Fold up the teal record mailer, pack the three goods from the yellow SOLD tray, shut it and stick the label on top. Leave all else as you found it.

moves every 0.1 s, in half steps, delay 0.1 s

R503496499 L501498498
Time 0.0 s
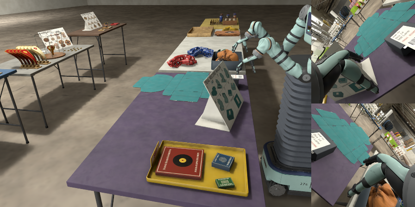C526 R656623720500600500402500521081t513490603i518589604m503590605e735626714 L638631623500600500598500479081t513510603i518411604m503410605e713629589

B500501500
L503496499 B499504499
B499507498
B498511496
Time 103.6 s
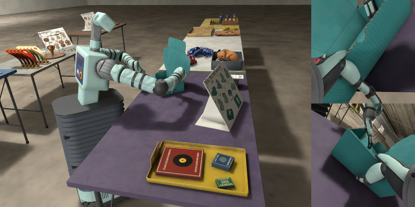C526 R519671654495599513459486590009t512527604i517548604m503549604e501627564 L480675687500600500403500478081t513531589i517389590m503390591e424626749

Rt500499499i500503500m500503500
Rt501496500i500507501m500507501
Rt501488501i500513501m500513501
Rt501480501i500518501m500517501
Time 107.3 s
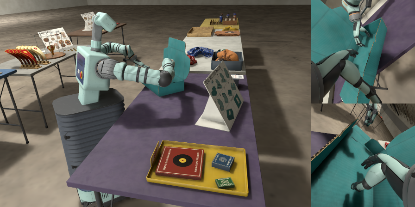C526 R510665674500600500485500599057t513505605i518574605m503574606e507619579 L464650700498600498403499523081t513532589i517389590m503390591e399609765

R498514499 L466498537499536502500
R498512499 L466498537499536502500
R499512497 L468498538499536502500
R499512497 L468498536499536502500
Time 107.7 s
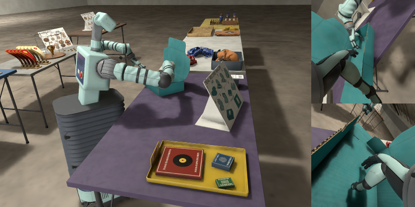C526 R510669674500600500485500599057t513505605i518574605m503574606e506622579 L455650710497600498414499551081t513532589i517389590m503390591e379603768

R498512499 L468498536499536502500
R498510499 L469498534499536502500
R499510497 L470498533499536502500
R499512497500502500500 L474498530499532502500
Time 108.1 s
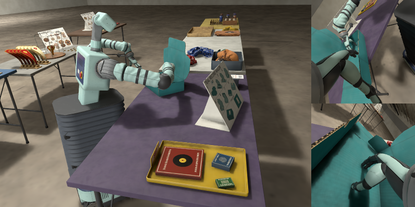C526 R510671674500600500485500599057t513505605i518574605m503574605e506623579 L450649717496600498429499570081t513532589i517389590m503390591e372599768

R501514498m501500500 L480498524500524500500
L490498513500514500500
R502514496m501501501 L496498505499506502500
hold
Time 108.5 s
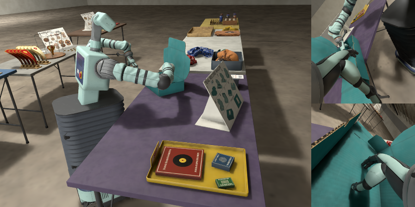C526 R510671674500600500486500599058t512504604i518574605m503573604e505624579 L446649721496600497440500580081t513532589i517389590m503390591e368598767

R500514496m500502501
Ri499500500
L501498498
Ri499500501
Rt501502501
Rm501503502 L503498499
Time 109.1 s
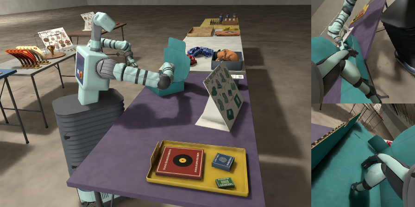C526 R510671674500600501485499599057t512504604i518574606m503574605e505624579 L446649721495600497440499580081t513532589i517389590m503390591e368598767

Rt501502500
Ri499500500 L503498499
Rt501507500i499497500m500498500
Rt501516499i499491499m500495499
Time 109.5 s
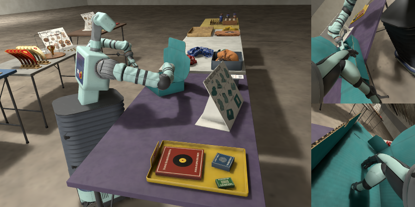C526 R510671674500600501485499599057t512504604i518574606m503574605e505624579 L446650721495600497440499580081t513532589i517389590m503390591e369598767

Rt501518499i499489499
Lt500499501i500502501m500501501
Ri500491500 Lt500495505i498507506m500517506
Lt501489510i497514511m500552500
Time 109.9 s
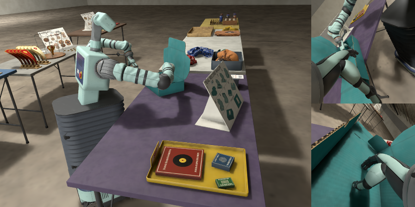C526 R510671674500600500485500599048t512509604i517571605m503569604e505624579 L446649721495600497440499580081t513531590i517391590m503391592e369598767

Lt500483512i496518512m501564483
Lt501484509i497515508m502549470
Lt499489505m502524471
Lm501508484
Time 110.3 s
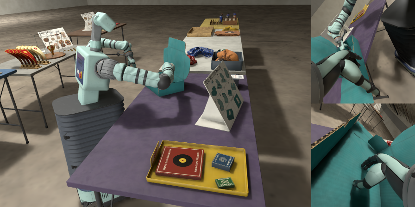C526 R510671674500600500486500599044t512513604i517570605m503569604e505624579 L446650721495600497440499580065t513512603i513410603m505461569e369598767

hold
Li500503501
Rt501504500i500496500m500501501 L503514499t500494501i500511498
Rt501501500i500498500m500502501 L504542502500498500500t501491499i500511497
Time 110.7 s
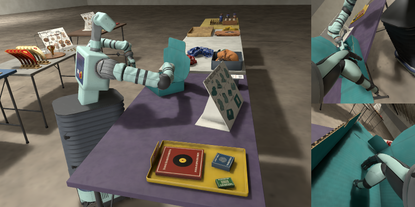C526 R510671674500600500486500599044t512513604i517570605m503569604e505624579 L446651721495600497440499580057t512509604i513416604m505463563e369599767

Rt500498500i500499500m500503500 L505562502t500489495i500508495
Rt500496500i500500501m500503500 L505574502502496501500i500505494
Rt500495500i500501500 L507568503502494501500t500496495
Ri500502500m500502500 L509554504503494499500t500495498i500504499
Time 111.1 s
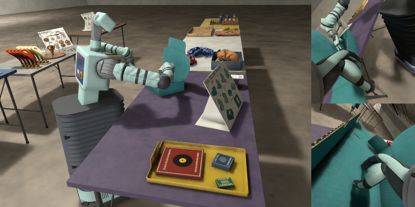C526 R510671674500600500486500599046t512512604i517570605m503572605e505624579 L447664722495600497439499579041t513498600i513426598m505463563e370606768

Rt500495500 L517534510503490499500t501487499i501512499m500500498
Rt500494501 L526512516502484501500t500499498i500499500m500501500
Ri500503501 L537500521503476499500
Rm500501501 L546498520503470497500m500500501
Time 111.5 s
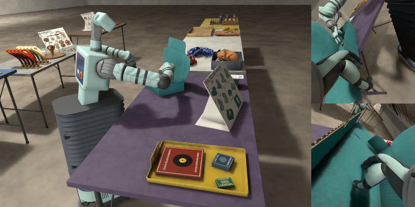C526 R510671674500600500486500599046t512512604i517570605m503573605e505624579 L453671726495600498429498570034t513493597i513428597m505464562e373612768

L548498515504464495500t500503499
L547498508503460493500i500499499
Rt500493500m500501500 L545492487504458495500
L540486465501458503500
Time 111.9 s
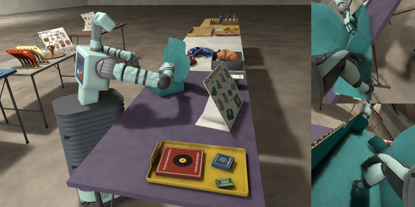C526 R510671674500600501486499599047t512512604i517569606m503573605e505624579 L463671727498600500412499547038t513495596i513426597m505463563e378614767

Ri501504500 L532478448499456506500i499499500
L521472444499454508500
L509466445499456506500
L504464447500460504500
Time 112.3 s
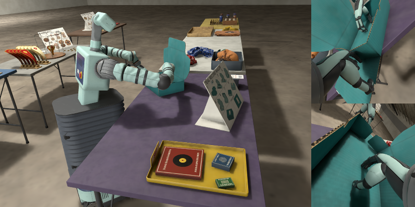C526 R510671674500600501486499599048t513511604i518570606m503574605e505624579 L468665716493600498401494516038t513495596i512426597m505463563e390616766

L507474446498472504500
L518484445499488502500
L522492446500504500500
L520496450498520499500i501500500
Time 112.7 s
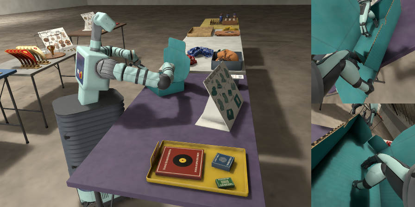C526 R510671674500600501486499599048t513511604i518570606m503574605e505624579 L470662706493600497400493503038t513495596i512426597m505463563e399617764

L515500456498532499500
L510500467498540499500
L503500477497544497500
L501500483498544495500
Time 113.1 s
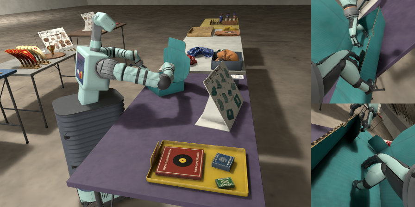C526 R510671674500600501486499599048t513511604i518570606m503574605e505624579 L473662697493600497406494533038t513495596i513426597m505463563e406620761

L501500487498540495500
L502500490499536497500
L503498499499514497500
L501498512501486498500
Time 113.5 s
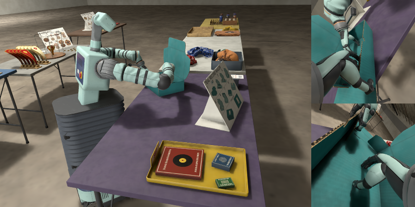C526 R510671674500600501486499599048t513511604i518570606m503574605e505624579 L474662695495600498415497553038t513495596i513426597m505463563e405621761

L500498524502468501500
L499496532502458501500
L494494537502460501500
L490494542502468501500
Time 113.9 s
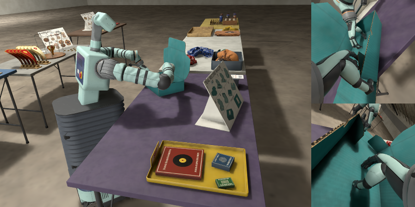C526 R510671674500600501486499599048t513511604i518570606m503574605e505624579 L473662701496600498405497532039t513495596i513426597m505463563e403620763

L486492546502478501500
L482488549502490501500
L482478545
L485464533
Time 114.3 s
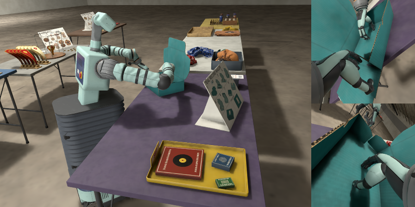C526 R510671674500600501486499599048t513511604i518570606m503574605e505624579 L470660711495600498402496519038t513495596i513426597m505463563e395616765

L491452520500504500500
L496446514500506500500
L499458508
L499480502
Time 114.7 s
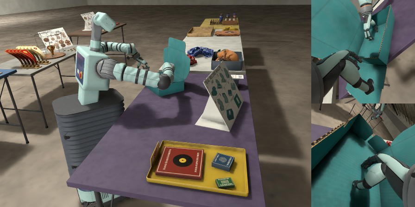C526 R510671674500600501486499599048t513511604i518570606m503574605e505624579 L468649716496600498402496521038t513495596i513426597m505463563e389607767

hold
hold
L508498526501512494500t500497496i500504496
L516498553499524487500t500495495i500505495
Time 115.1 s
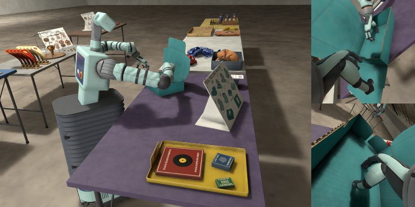C526 R510671674500600501486499599048t513511604i518570606m503574605e505624579 L468649717496600498403497523038t513495596i513426596m505463563e389606767

L519502565498528484500i500505496
L522506569497526481500i499500500
L525518571496524480500t500493499i501506500m500500499
L525534571494524480500t500499499i500501499m500500499
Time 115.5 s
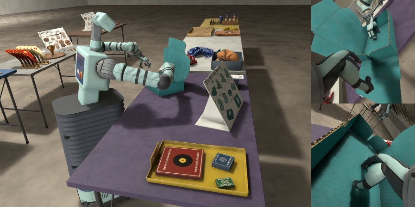C526 R510671674500600501486499599048t513511604i518570606m503574605e505624579 L474651733510599495411512543029t513489591i513432593m505463562e380609768

L522548569491524481500t500494499i501507497
L519556565490520483500t500502500i500499499m500500501
L515562559491516485500t500502500i500498500m500500501
L508562550492512488500
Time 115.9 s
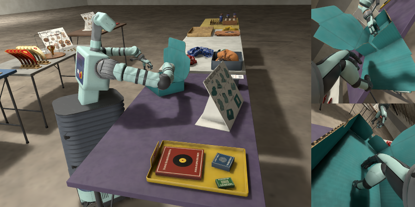C526 R510671674500600501486499599048t513511604i518570606m503574605e505624579 L479663748522596484421527555027t513488591i513434591m505463563e380623766

L505540528497506492500
L503514508
hold
hold
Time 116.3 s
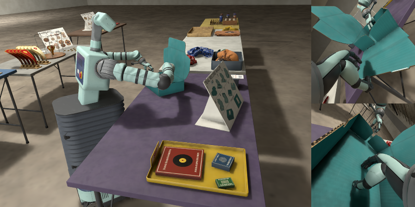C526 R510671674500600501486499599048t513511604i518570606m503574605e505624579 L479668752525595482423531556029t513489591i513433591m505463563e381628764

L503512497505500504500
L507528494507502508500
L508530493507500510500
L507524494506500507500
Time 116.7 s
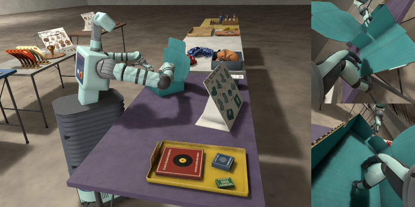C526 R510671674500600501486499599049t513511604i518570606m503574605e505624579 L480673751521597485423526558029t513489591i513433591m505463563e383629764

L505512494505500504500
L503502493
L505496489
L507494485498500499500
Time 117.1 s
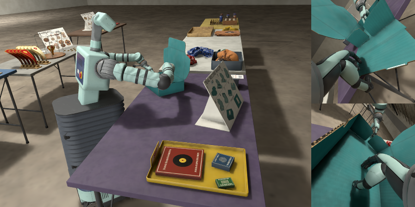C526 R510671674500600501486499599049t513511604i518570606m503574605e505624579 L481675750518597487422522558029t513489591i513433591m505463563e385629764

L504492491494500493500
L500488496489500484500
L499482497487500481500
L499478497485500480500
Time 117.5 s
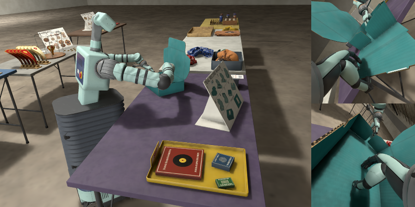C526 R510671674500600501486499599049t513511604i518570606m503574605e505624579 L482673749526595482424531557029t512490591i513433591m505463563e383631763

L501476494490500487500t501499500
L503474493
L505470489498500499500
L507466485t502498499
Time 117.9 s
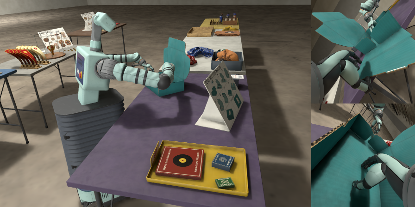C526 R510671674500600501486499599049t513510604i518570606m503574605e505624579 L482668748533592476427540555030t512490591i513433591m505463563e381633762

L507464484
L509464480
L511462474t502498499
L515456467
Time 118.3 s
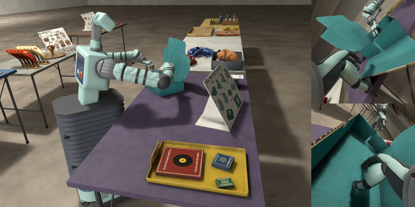C526 R510671675500600501486499599049t513510604i518569606m503573605e505624579 L483661746532592476427540555029t512489590i513433591m505463563e381630764

L517452462e516474507
Re500502504 L521450457t503499500e521472507
L525450450
L525450443t502500500
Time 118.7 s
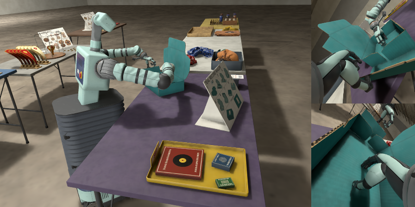C526 R510671674500600501486499599049t513510604i518570606m503574605e506623579 L487650738532592476427540555027t513488590i513433591m505463563e384624765

L528452438
L529456434
L534464430
L535472426t500501500
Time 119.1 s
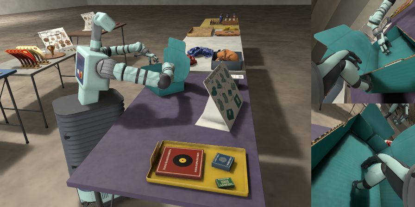C526 R510671674500600501486499599049t513510604i518570606m503574605e506623579 L494640722532592476427540555028t514488590i513433591m505463563e395618765

L532488438505500504500
L524504460509500510500
L503506503509500510500
L480502544506500507500
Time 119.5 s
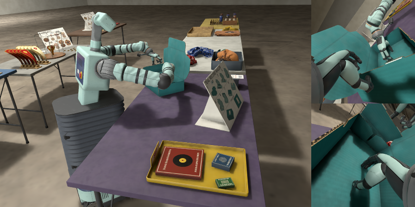C526 R510671674500600501486499599049t513511604i518570606m503574605e506623579 L499640714527594480425534556028t514489590i513433591m505463563e403616763

L466500566503500503500t499500500
L456494568501500503500
L440482550503498503500
L427472531
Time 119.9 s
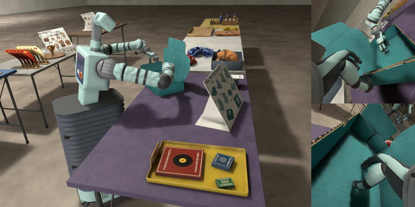C526 R510671674500600501486499599049t513511604i518570606m503574605e506623579 L490639728525595482424531557028t513489590i513433591m505463563e394614766

L430476534501498503500
L442486546499496502500e435470504
L452500564500492500500e436474500
L456512574500490500500
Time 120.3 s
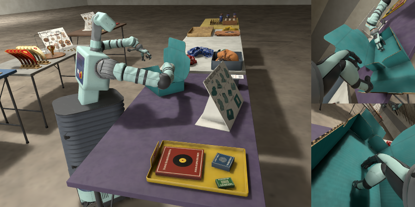C526 R510671674500600501486499599049t513511604i518570606m503574605e506623579 L476635737525595483422530554028t513489590i513433591m505463563e378607768

L461518572498492499500
L469516560498492499500
L482510536
L494502513
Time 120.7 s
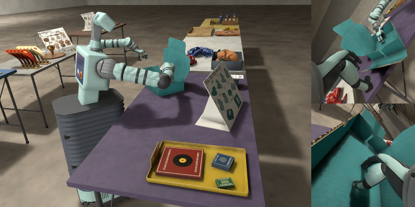C526 R510671674500600501486499599049t513510604i518570606m503574605e506623579 L468639752527595484418531549028t513489590i513433591m505463563e366604767

hold
L501498498
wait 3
Lt501501503i500497505m500500503
Lt503507509i501490511m499496518
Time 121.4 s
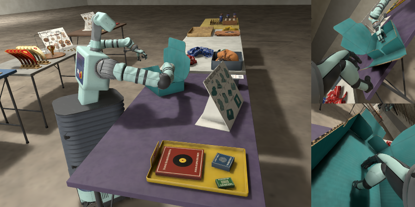C526 R510671674500600501486499599049t513510604i518570606m503574605e506623579 L468639752527595484418531549029t513489591i513432591m505463563e366604767

Lt500514512i502484512m498476536
Lt499518509i504486507m499457536
Lt499514504i504490502m499457522
Lm500469506
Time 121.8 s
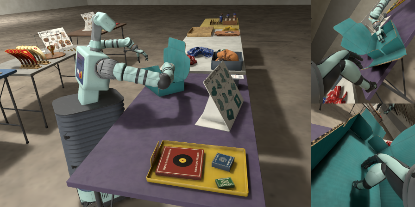C526 R510671674500600501486499599049t513510604i518570606m503574605e506623579 L468639752527595484418531549076t514508604i517413604m503426605e366604767

Lt499503500m500484500
hold
hold
L499526497t500497501i500506501m500504500
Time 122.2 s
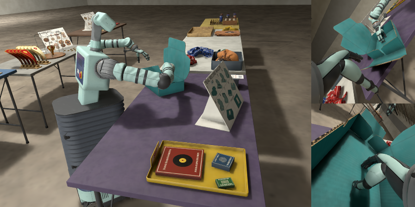C526 R510671674500600501486499599049t513510604i518570606m503574605e506623579 L468639752527595484418531549081t513510603i518411604m503410605e366604767

L497554497499502497500t500492501i500511501m500510500
L496564498498504495500t500489501i500514501m500513500
L499560497t500487500i500512500m500512500
L503538488499502497500t500489500i500510500m500512500
